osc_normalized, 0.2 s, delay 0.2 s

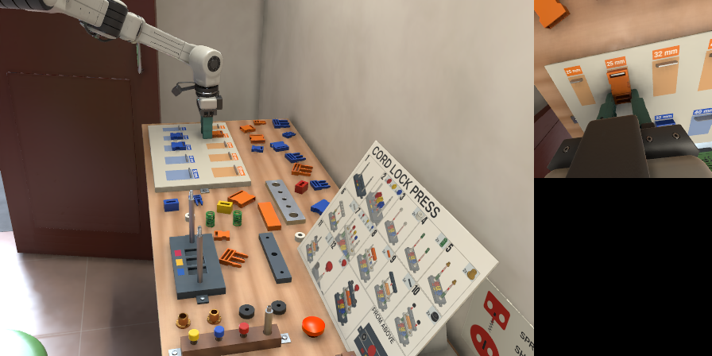R 722 444 30, 0 0 -100, -2 -100 0, 30. Base. Camera 492 -1038 681, 25 85 -47, 97 -25 6

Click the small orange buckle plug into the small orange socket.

[0.000, 0.000, 0.000, 0.000, 0.000, 0.000, 0.16, 0.000, 0.000, 0.000]
